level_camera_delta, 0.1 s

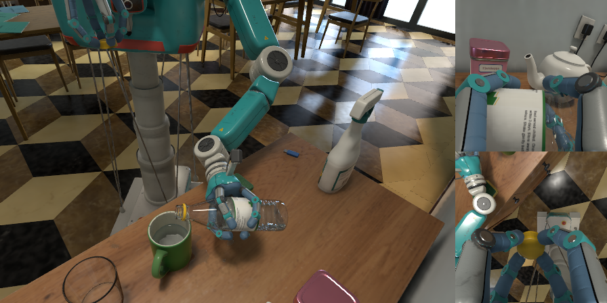R -211 183 525, 17 98 -11, -63 19 75, 24, tips 0 -20 122, 19 0 122, 0 18 121, -19 0 122. L 45 434 298, 26 1 -96, -50 -86 -15, 33, tips 0 26 120, 24 0 119, 0 -21 119, -20 0 118. Camera 544, 4 64 77, 100 -6 0

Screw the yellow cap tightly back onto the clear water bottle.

R500500500500500500485t500525484i460505462m501462470r538506468 L497489499496500518485t500486496i484500495m500520491r517500494
